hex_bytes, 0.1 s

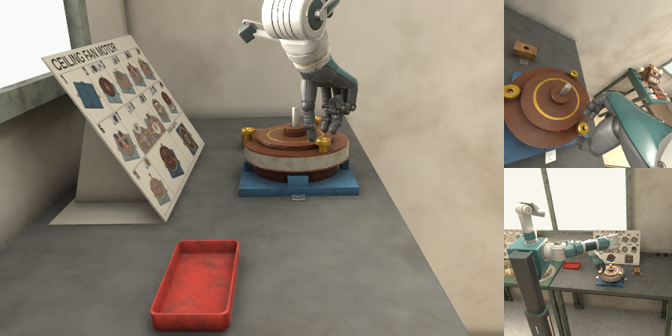R 112 219 785, 0 100 0, 62 0 78, 39, tips 15 19 124, 24 74 125, 6 73 125, -10 40 66, -21 40 59. Base. Camera 332, -1 34 94, 100 4 0

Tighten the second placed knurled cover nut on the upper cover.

7F07F5833800800800970800800800800800800800800800800800800800800800800800800
